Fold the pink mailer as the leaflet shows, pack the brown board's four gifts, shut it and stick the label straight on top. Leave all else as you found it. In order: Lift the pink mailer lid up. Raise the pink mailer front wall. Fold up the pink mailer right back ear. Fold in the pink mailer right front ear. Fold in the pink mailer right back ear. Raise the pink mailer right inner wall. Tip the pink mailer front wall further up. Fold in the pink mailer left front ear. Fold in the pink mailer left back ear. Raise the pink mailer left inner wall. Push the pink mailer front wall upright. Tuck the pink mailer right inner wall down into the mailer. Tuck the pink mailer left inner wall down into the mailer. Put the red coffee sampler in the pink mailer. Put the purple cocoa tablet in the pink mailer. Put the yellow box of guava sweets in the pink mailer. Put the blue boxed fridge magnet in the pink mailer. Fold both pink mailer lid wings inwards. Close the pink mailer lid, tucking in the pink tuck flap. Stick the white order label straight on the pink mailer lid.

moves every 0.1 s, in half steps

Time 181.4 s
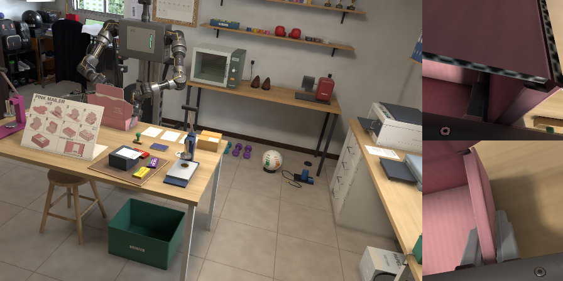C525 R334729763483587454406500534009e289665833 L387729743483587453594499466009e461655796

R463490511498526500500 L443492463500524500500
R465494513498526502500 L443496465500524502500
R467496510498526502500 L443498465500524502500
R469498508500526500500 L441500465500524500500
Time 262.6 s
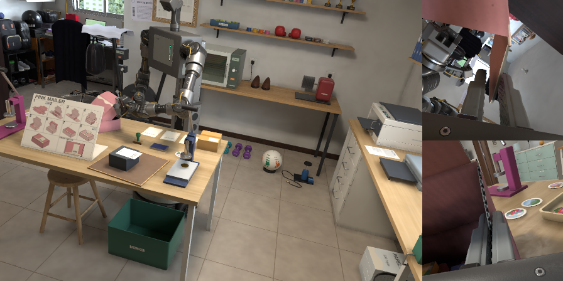C525 R328706771421494439439507579002e385688870 L367686750430502571472407475016e477664689

hold
hold
hold
hold
hold
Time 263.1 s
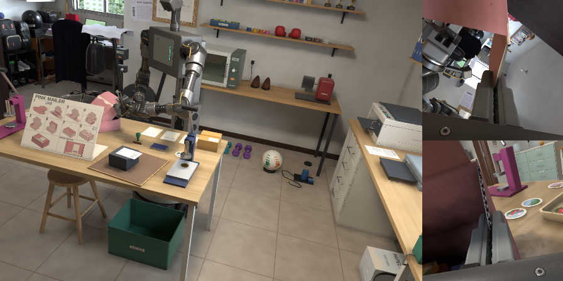C525 R328706771421494439439507579002e385688870 L367686750429502570472407475002e477665689

R500498500500500500513
R504496503 L500502498500500500500
R532488528
R558480557502498500500 L500504500498500502500
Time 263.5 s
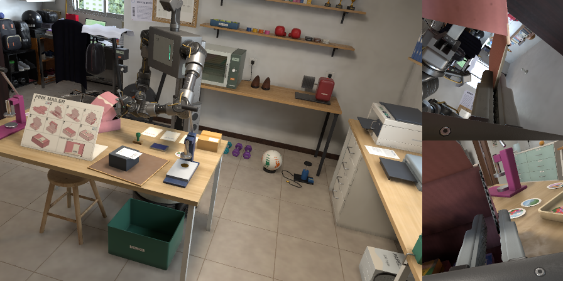C525 R332705775421494439439507579016e386687873 L367686750429502571473407475002e477664689

R553472578504482501500 L502510502484500518500
R531468585505462505540 L503520504468500534500
R514466579508442511540 L501524504459500544500
R510466563512430515540 L498526502460500546500
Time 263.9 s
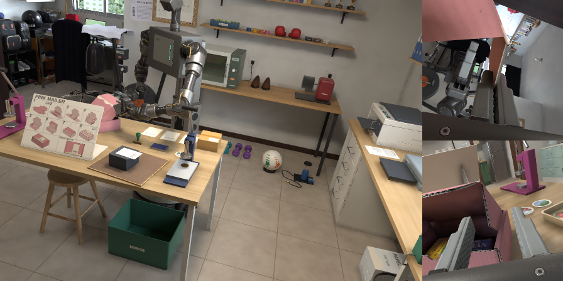C525 R339698791443495418418500557051e376674898 L368690751429500571496400497002e477665689

R506460528519428522540e342370575 L496526499460500546500
R503454490524430527540 L496526497458500546500
R499454462530432532533 L495524495458500546500
R500462452537436534500 L493524493458498546500
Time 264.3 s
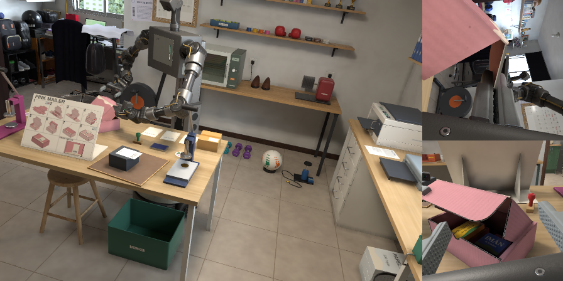C525 R340690789488505401403476511105e346650908 L367695750430498571528407525002e474665690

R499468450541440535500 L491522491458498548500
R500474454545442536500 L489520489456500548500
R504486455547446534500 L489518489458500546500
R506496453549448534500 L489516489461500543500
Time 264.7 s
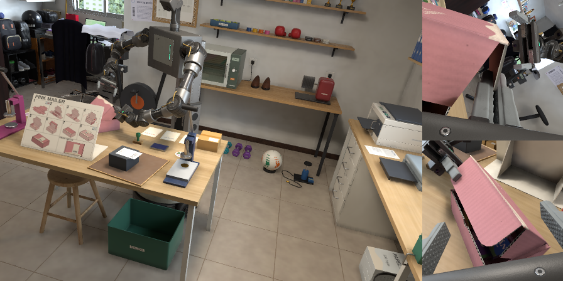C525 R341686779521536409417458464105e328634901 L365699748431496572555433549002e469664691

R515514448546456528500 L493510493473498528500
R519526447539466523500
R515520464524480513500
R506506485509492507500 L500500500
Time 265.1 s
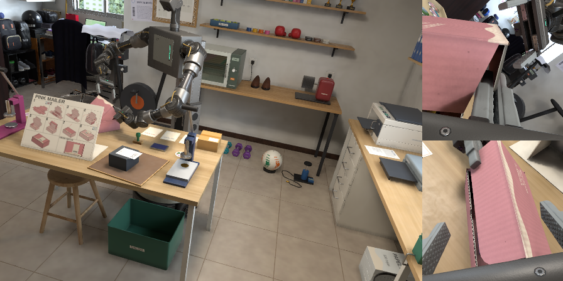C525 R344689770532559425433459439105e319637884 L364700747430495572560441554002e468664691

R502500500502498502500
hold
hold
R480528483498500502495
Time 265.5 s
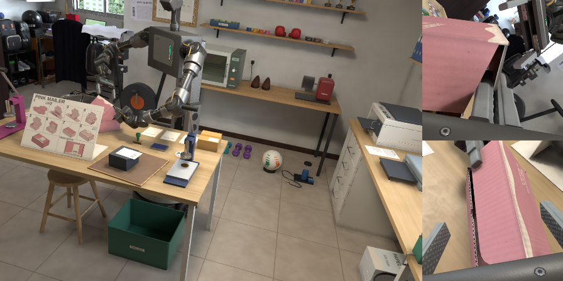C525 R344690770532559426433458438105e319637883 L364700748430495572560441555002e467664691

R464554470497500504492
R466558474
R480542484500500502492
R491522491
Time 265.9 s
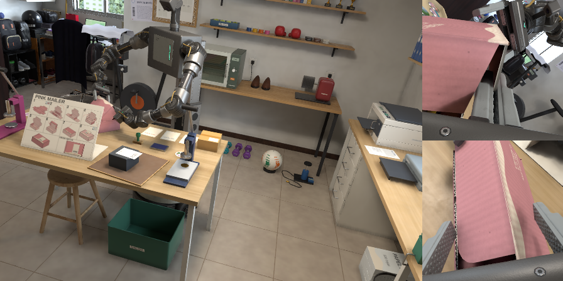C525 R338700765531559425434456438090e320642878 L364700747430495572560441554002e467664691

R495510495500502500492
R498504498
R498502500500500500496
hold
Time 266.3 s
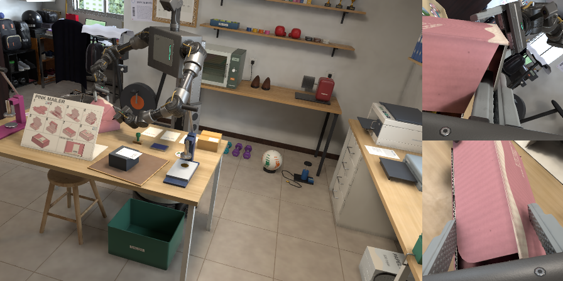C525 R338701765531559425434457439079e320643877 L364700747430495571559441555002e468664691

R500500500500500500497 L502500502
hold
R500500500500500500490
L502500502498504500511
R498500500 L504500503
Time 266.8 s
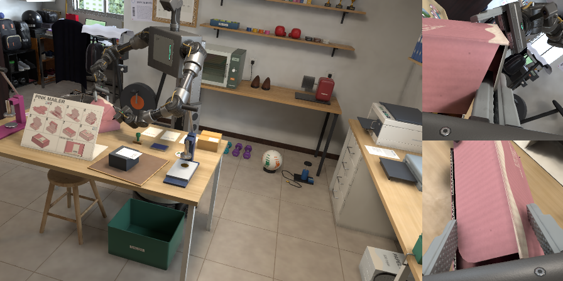C525 R338701765531558425434456439076e320643877 L363700747430495571560442556002e468664691

L505500505
hold
hold
R500500500500500500500 L500500500500500500500
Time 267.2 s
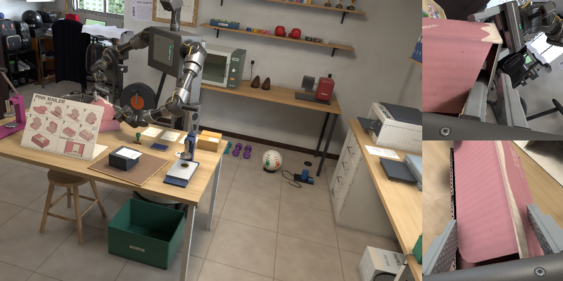C525 R337701765530558425434455439076e320643877 L364699748430495571560443555013e468664691

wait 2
L500500500
hold
R498500500502500500510 L503500496500502498500
R498502498502500498500 L516502484497506496500
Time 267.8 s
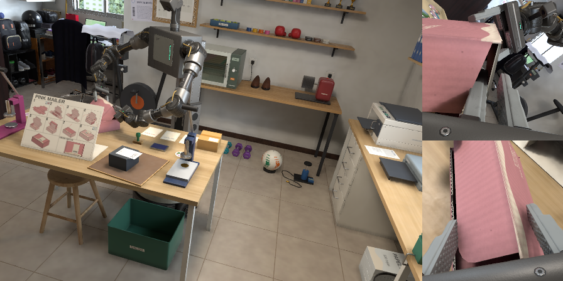C525 R337701765530558424434455439076e320643877 L364699748430496571560443556013e468664690

R496502499502498498500 L532506470493510491500
R498500498500498500492 L543508456484516486500
L546502450474518485500
R500502498498500502500 L538484439459512495500
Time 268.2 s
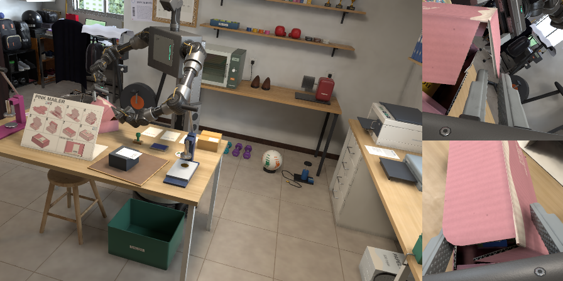C525 R337701764531558425435456439079e320643877 L372700740437509577561444556013e471654681

R498506498496500503492 L531468429444506505500
R493512495497500504500 L528460424437502512500
R489516491499500504493 L529460426439502514500
R488518487499500504500 L527462426439502514500
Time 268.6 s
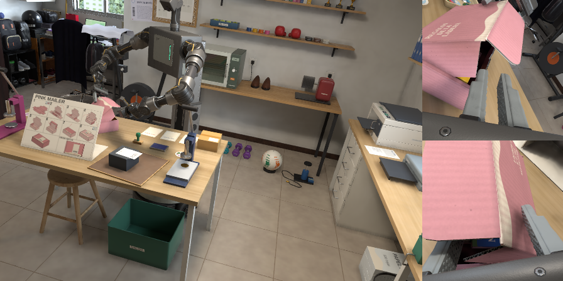C525 R335703763529557423436452440065e320644876 L378693725437536569564475572013e478635668

R491520489497500504500 L522464435447502513500
R493522493495500505500 L513478460469500508500
R498518498495500505500
R498512500 L500500500498500500500
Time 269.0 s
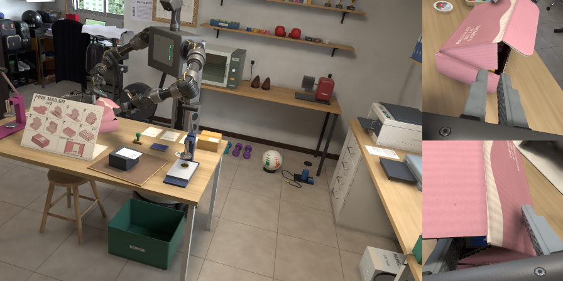C525 R334706762528555421438448442065e322647875 L381688716434548558565498576013e483626664

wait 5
L498500500
hold
L498500500
hold
hold
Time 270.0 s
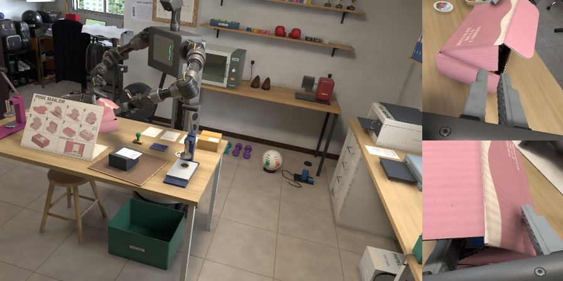C525 R334707762527555421438447442065e322647875 L381688717434548558566498575013e483626664

L500508516527498488521
L500516530551494477500
L501522538563492472500
L501520536563492472500
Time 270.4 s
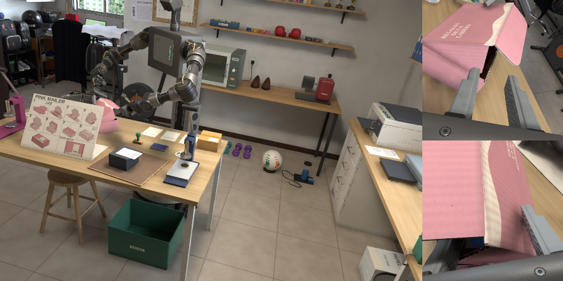C525 R334707762527555421438447442065e322647875 L381691721438538569561468573034e481632667

L501522538565494471500
L499520538563494470500
L497522541562492468500
L493522539562492466500
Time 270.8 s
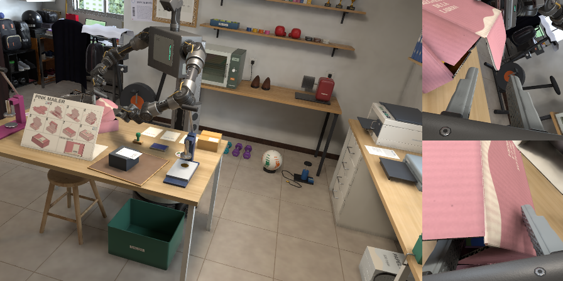C525 R334707762527555421438447442065e322647875 L381695729440517578546427551034e479645674

L489522538560492466500
L482518533554492469500
L486514520536494479500
L495504507513498492500
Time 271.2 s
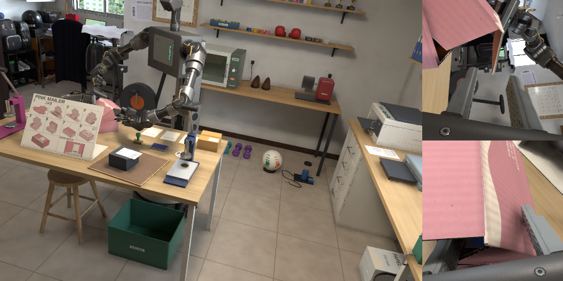C525 R334707762527555421438447442065e322647875 L378699736438500579526406521034e477658683

hold
hold
L479502525498498500496
L458504550498498500486
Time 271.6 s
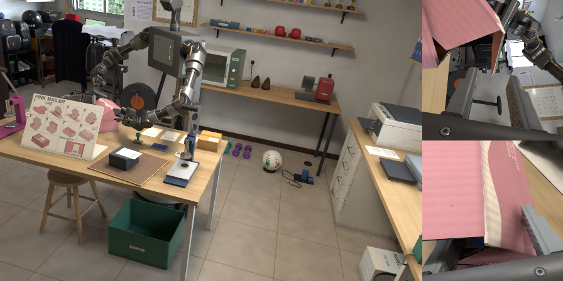C525 R334707762527555421438447442065e322647875 L377699737438500578525406521034e476658683

L453502559
L462502545500500498487
L479500527
L491500511
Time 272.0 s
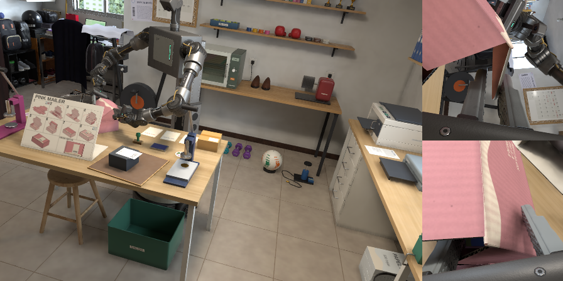C525 R334707762527555421438447442065e322647875 L369699747438501578525405521016e470661688

hold
L498500500
L498500500500500500484
hold
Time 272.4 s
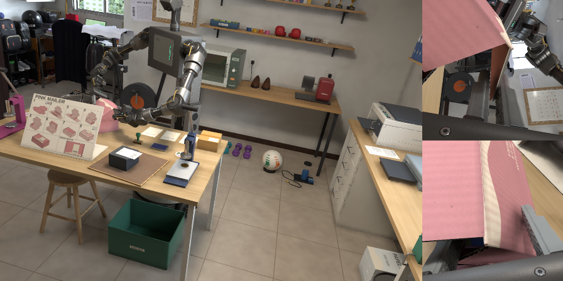C525 R334707762527555421438447442065e322647875 L369699747438501578525405521004e469662688

hold
hold
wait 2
R497494508500500500507
R493486521
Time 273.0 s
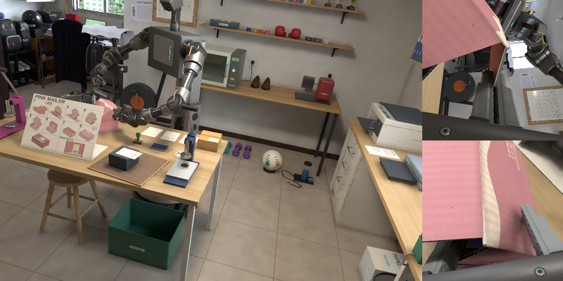C525 R334707762527555421438447442065e322647876 L369699748438501578525406521002e469662688

R484468546
R478454563502502500540
R476456564510506501538
R478468551521512503500 L498502500498500500500
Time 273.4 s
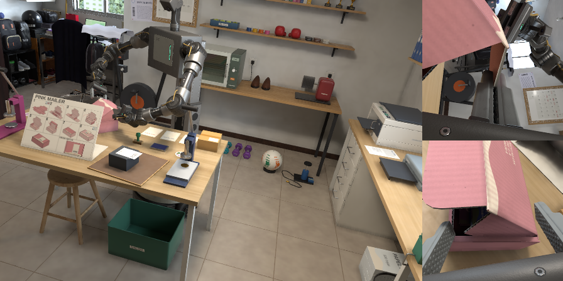C525 R330699774525557422437449442100e321638886 L369699747438501578525406521002e469661688

R478484535531516504500 L496500497495500507500
R477496525539520503500 L493498493489500511500
R475504521540522501500 L491496491486500516500
R474506519539522503500 L489496491486498516500
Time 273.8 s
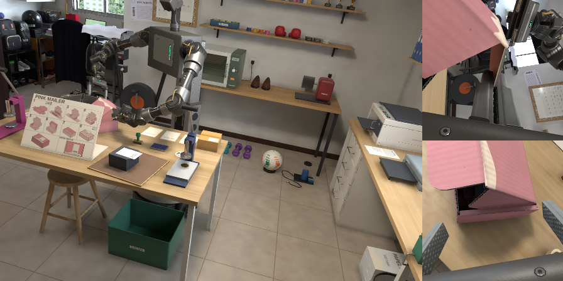C525 R325697780514575436430462440110e317632885 L368699746438501579532409526002e468661687

R481504513525514503500 L489496491486498516500
L489496491486500516500
R500502502 L489498491486500516500
L489498491486500516500
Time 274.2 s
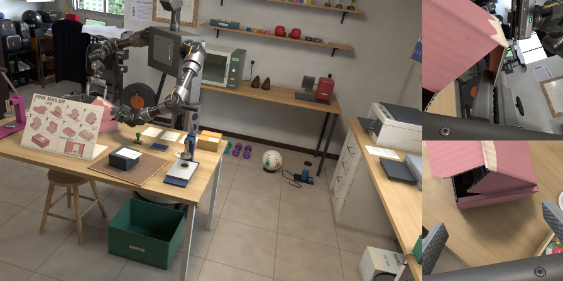C525 R323698782509582444426468441110e316631882 L366698745438501578543416535002e466659687

L489498491484500518500
L489500491483500520500
L491504491481498523500
L493508493481498523500
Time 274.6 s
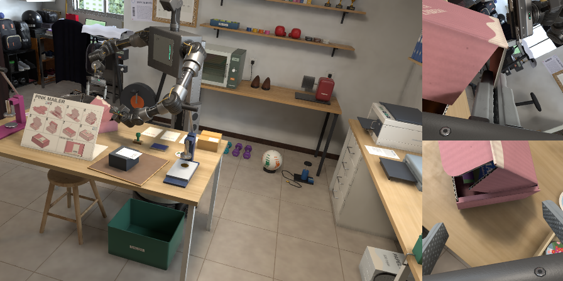C525 R323698782510582444426468440110e316631882 L363698743438501578554428544002e463658686

L496506497488500514500
L498502498495500505500
hold
hold
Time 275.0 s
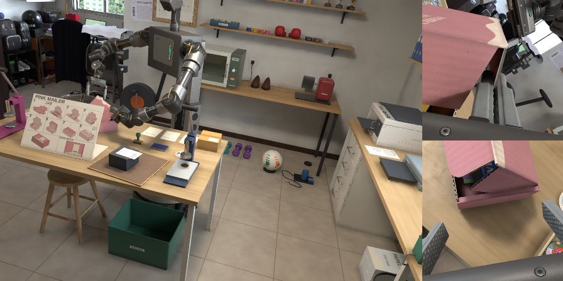C525 R323698782510582444427468440110e316631882 L363699742438501578558434547002e462658687

Re494488497
Re487472494
Re485466492
Re485464492
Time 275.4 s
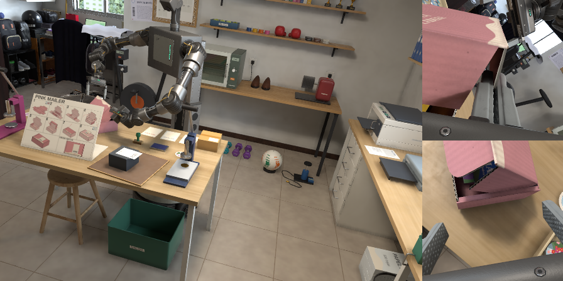C525 R323698782509582444426468440110e313627881 L363699742438501578558434547002e462658687

Re485464490
Re484462488
Re486464488
Re486462486
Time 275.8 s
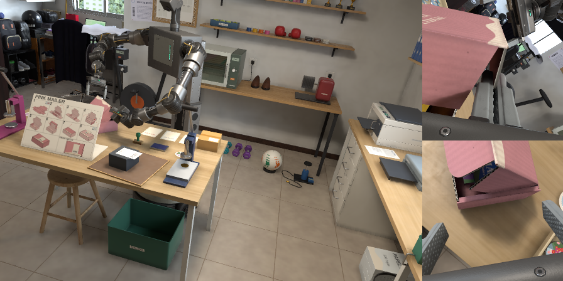C525 R323698782510582444426468440110e310619879 L363699742438501578558434547002e462658687

Re488466485
Re488466483
Re488466483
Re489470481
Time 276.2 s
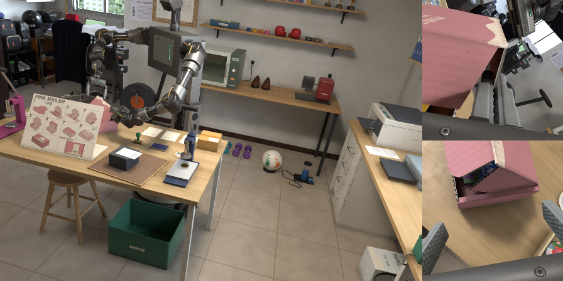C525 R323698782510582444426468440110e308612876 L363699742438501578558434547002e462658687

hold
hold
hold
hold
R522502471509504507500e487500449
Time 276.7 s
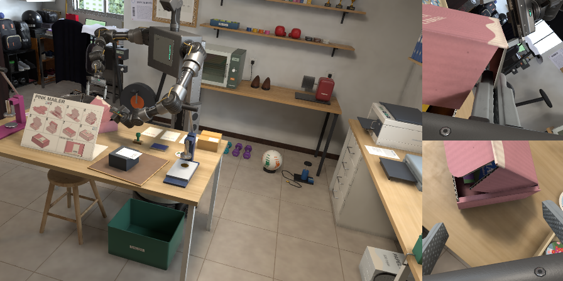C525 R323698782509582444426468441110e307610875 L363699742438501578558434547002e462658687

R545504442516506512500e478500394
R556504422518506516500e479498355
R554504422520508516500 L502502498
R555504426518508516500
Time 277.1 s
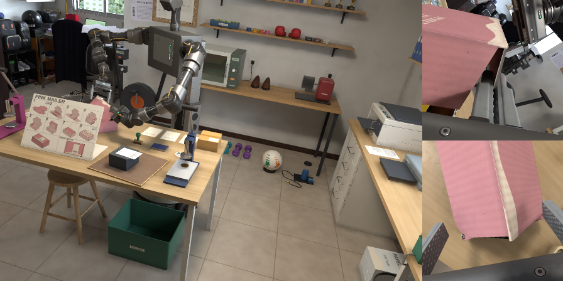C525 R334699766498589455427468440110e303609849 L363699742438501578558434547002e462658687

R555504428518508516500
R557506428520508516500
R551508431518506516496e552486328 L500500500498500500500
R528516450511504511500e540498392
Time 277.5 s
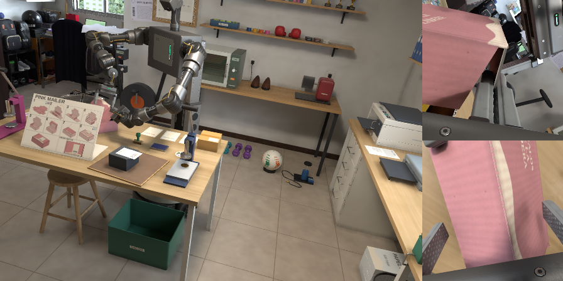C525 R345701752486593467427467439110e310608813 L363699742438501578558434547002e462658687

R499524474505502505492e519510459
R485528492
R485526496500500500496
R494516497
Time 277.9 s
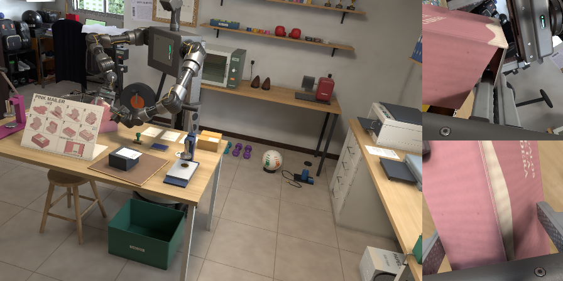C525 R342706749485593468427467440098e313611808 L363699742437501578558434548002e463658687

hold
hold
R500498500500500500496
hold
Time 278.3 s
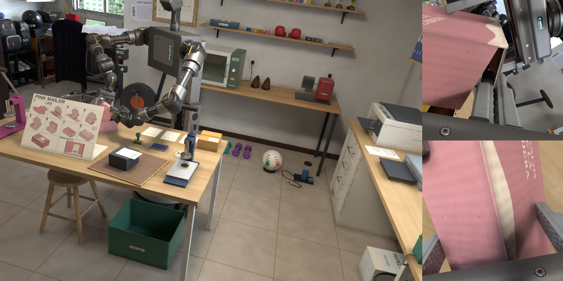C525 R343706749485593468427467440095e313611808 L363699742437501578558434548002e463658687

R498500500
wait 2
L504500501498502500511
L504498503
hold
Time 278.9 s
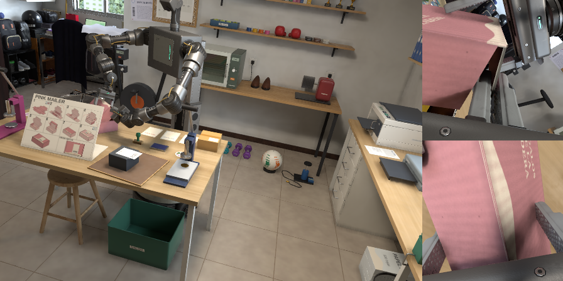C525 R343706749484593468427467440094e313611808 L363699743437501578558434548012e463658687

L506498499
L514498484
L526498468500500500500
L538496453
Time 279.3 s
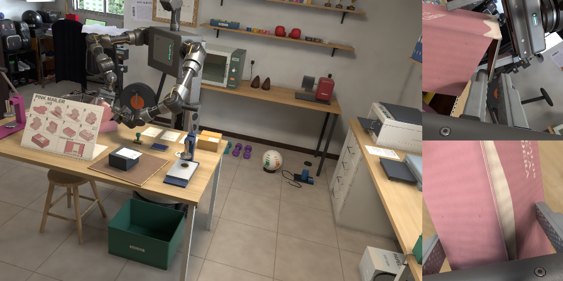C525 R343706749484593468427467440094e313611808 L367698738437501578558435548013e466657685

R500500500500500500492 L541496446496500501500
R499500496498500502500 L538496449476498501500
R497502492495500505500 L535498457454498502500
R495502493493500507500 L533498459440498504500e528416440
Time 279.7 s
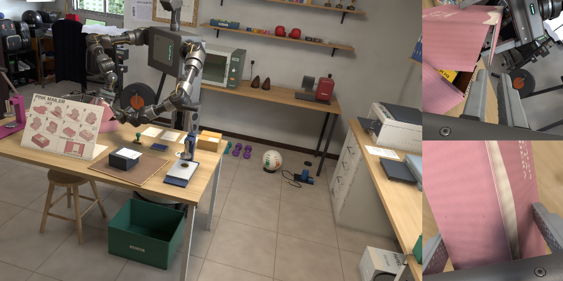C525 R342706748481592465428463441087e313611808 L375698729436518575558447562013e474648676

R497506496493500507492 L531496458438498504500
R497506494493500507500 L527492456438498504500
R502510498495500507492 L521490457440498502500
R500512498495500507500 L514484454438498502500
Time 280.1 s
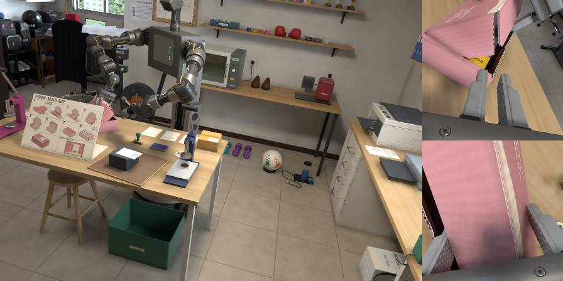C525 R341706747474588460431454444076e314613808 L380696720434546559558481579013e479632667

R504518501495498507492 L510482456442498504500
R504520501493498507500 L506488471462500503500
R509524505495498507492 L503498490486500500500
R507520505498500502500
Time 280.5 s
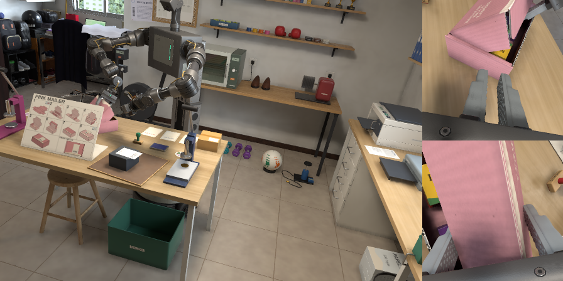C525 R340707747465581452437442448069e315618808 L382694715433558547557500582013e481625664

hold
hold
R509514505507498491494
hold
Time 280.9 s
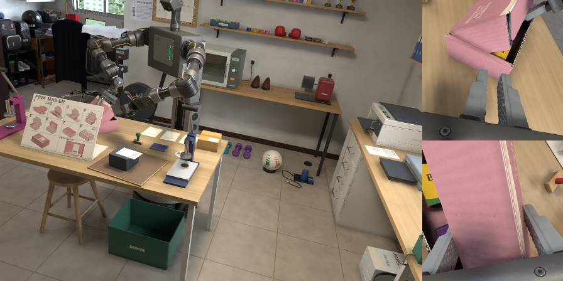C525 R340707747464580452438441449068e315619808 L382694715433558547557500582013e481625664

hold
R504506503509500489507
R502498502510500487511
R507496505516500480500e494468497
R513500510522500471525
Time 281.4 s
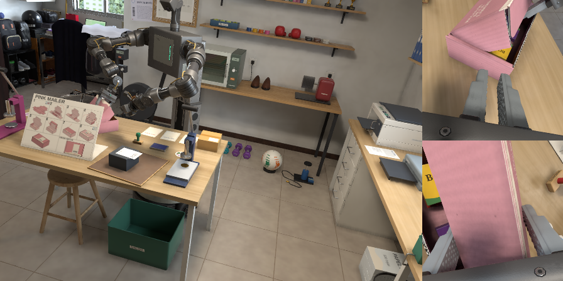C525 R340706746468583455435446447066e314616807 L381694715433558547557500582013e481625664

R518502516528500466500
R518502516528500466531 L500500500
R511492511524500469500
R511490511522500471510
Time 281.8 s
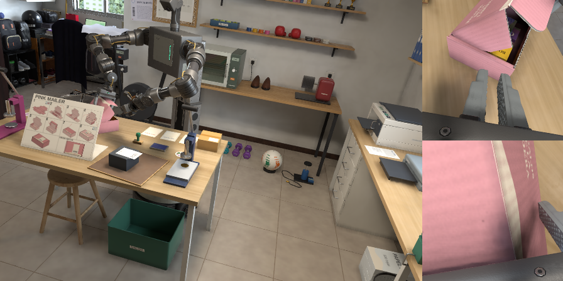C525 R343706749487595470426471440102e313611808 L381694715433558547557500582013e481625664

R511488509521500473500
R511488507519500477500
R506490503512500486500
R504498503505500493500
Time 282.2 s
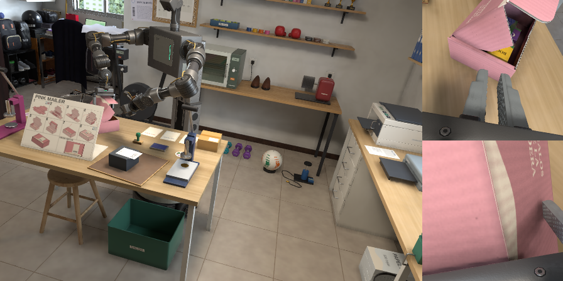C525 R345703750501598481423489438110e313608808 L381694715433558547557500582013e481624664

hold
hold
L495492511528496494521
L493486521555494489500
